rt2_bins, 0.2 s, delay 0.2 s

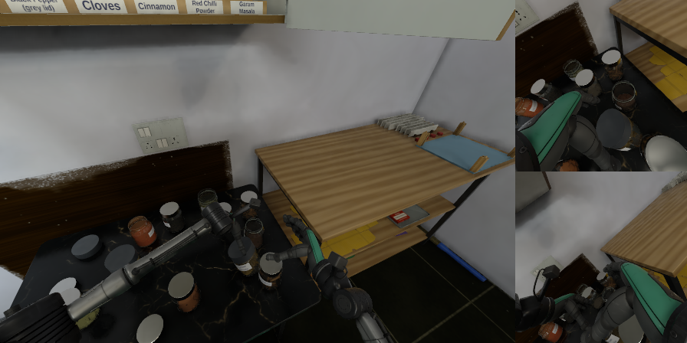R 429 -58 924, 41 87 -27, 91 -42 1, 96, tips 15 -20 119, 21 114 120, 4 114 121, -13 115 117, -28 111 98. L 492 65 817, -11 -29 -95, -91 -36 21, 96, tips 15 19 119, 20 -109 123, 4 -113 122, -13 -114 117, -28 -111 97. Base. Head 0 36. Camera 107 0 1404, 79 0 -62, 0 -100 0

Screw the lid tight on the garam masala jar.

0 128 128 128 128 128 128 0 128 128 128 128 128 128 128 128 128 128 128 128 128 128 128 130 129 117 119 134 127 0 128 128 128 128 128 128 128 128 128 128 128 128 128 128 129 128 128 128 128 128
